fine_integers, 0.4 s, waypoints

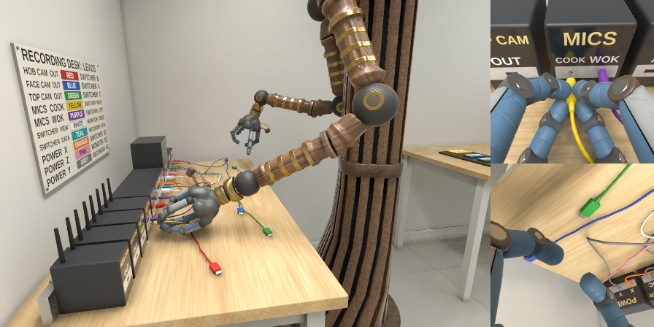R 497 -332 130, 42 0 -91, 78 50 37, 32, tips 0 -26 162, 146 0 158, 0 26 163, -145 0 158. L 510 487 46, 86 35 -38, 52 -55 66, 7, tips 0 14 178, 15 0 176, 1 -13 178, -12 1 178. Base. Camera 40 1211 436, 26 -93 -25, -96 -27 -3
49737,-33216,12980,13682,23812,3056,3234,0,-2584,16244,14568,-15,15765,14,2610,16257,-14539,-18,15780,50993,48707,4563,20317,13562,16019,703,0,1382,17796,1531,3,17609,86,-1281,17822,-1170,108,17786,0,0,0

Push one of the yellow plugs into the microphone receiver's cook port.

49770,-33116,12933,13681,23810,3059,3231,0,-2587,16236,14473,-17,15818,14,2619,16251,-14496,-19,15806,51240,48846,4193,20325,13563,16007,0,0,499,17300,625,-13,17108,-2,196,16941,184,-38,17005,22,1,-4
